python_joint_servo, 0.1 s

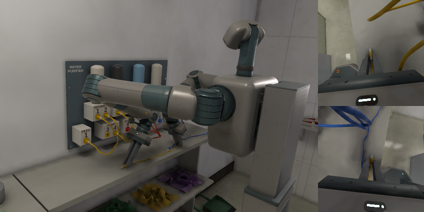R joints 92 17 -118 120 -98 96 10, 454 -169 16, 4 -50 -86, -100 -8 0, 14. L joints 94 25 -121 121 -102 93 4, 474 225 16, 5 49 -87, 100 -8 1, 14. Torso joints 725. Camera -341 969 590, 63 -74 -25, -75 -66 6
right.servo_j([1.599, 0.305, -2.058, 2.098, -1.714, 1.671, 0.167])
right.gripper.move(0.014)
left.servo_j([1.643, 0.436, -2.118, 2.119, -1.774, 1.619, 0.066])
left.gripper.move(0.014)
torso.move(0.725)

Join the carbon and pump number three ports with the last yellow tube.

right.servo_j([1.624, 0.312, -2.037, 2.126, -1.686, 1.681, 0.176])
right.gripper.move(0.000)
left.servo_j([1.671, 0.444, -2.102, 2.147, -1.746, 1.635, 0.071])
left.gripper.move(0.000)
